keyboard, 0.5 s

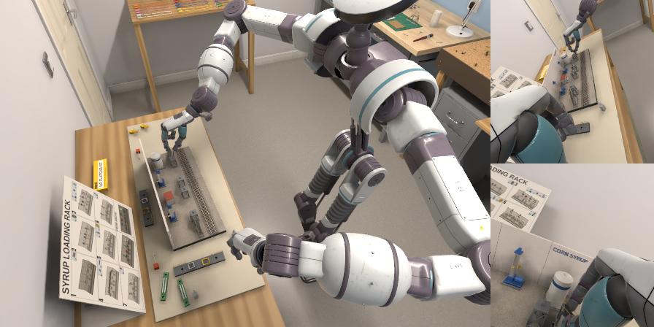R -326 993 1012, -23 93 -28, -92 -31 -25, 1, tips 22 42 153, 24 72 155, 9 55 82. L 10 876 434, 0 100 0, 68 0 -73, 51, tips 22 -22 153, 30 -93 155, 6 -94 155. Base. Camera 1958, -1 74 68, 100 1 0

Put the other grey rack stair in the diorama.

R> a1 f6 k1 j1 x1
